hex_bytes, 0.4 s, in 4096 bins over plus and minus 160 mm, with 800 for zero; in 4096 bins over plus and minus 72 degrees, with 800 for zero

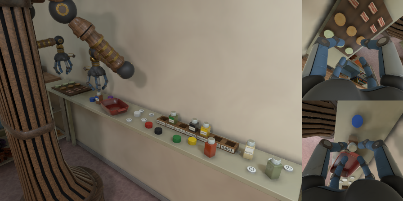R -416 538 1536, 0 100 0, 93 0 37, 52, tips 0 -36 179, 36 0 179, 0 36 179, -36 0 179. L -809 496 1874, 1 100 0, 77 0 -64, 75, tips 0 47 179, 47 0 179, 0 -47 179, -47 0 179. Base. Camera 1531, 0 39 92, 100 -1 0

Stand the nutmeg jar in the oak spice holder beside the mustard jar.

7F580496B800800800CE380085F80079B8008028007B080285F8008028008008008008008009DF800800800800800800800800800800800800800800800
